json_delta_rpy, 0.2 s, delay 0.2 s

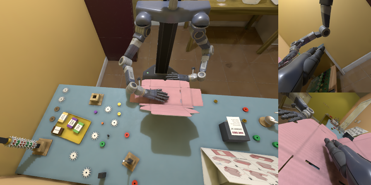R 548 -72 728, 0 34 -94, 0 94 34, 29, tips 56 104 74, 27 143 97, 4 153 102, -17 145 98, -40 122 86. L 325 86 659, 4 -62 -79, -6 78 -62, 29, tips 55 -104 74, 27 -143 97, 4 -153 102, -18 -145 97, -40 -124 84. Base. Camera 1014 -101 1641, -48 -10 -87, -11 99 -6

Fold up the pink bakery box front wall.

{"right": {"position": {"x": -0.6, "y": -0.3, "z": -7.2}, "rotation": {"roll": -0.2, "pitch": -0.1, "yaw": 0.1}, "grip": 0.31}, "left": {"position": {"x": 9.7, "y": 0.6, "z": 15.6}, "rotation": {"roll": 2.6, "pitch": 2.4, "yaw": 2.3}}}
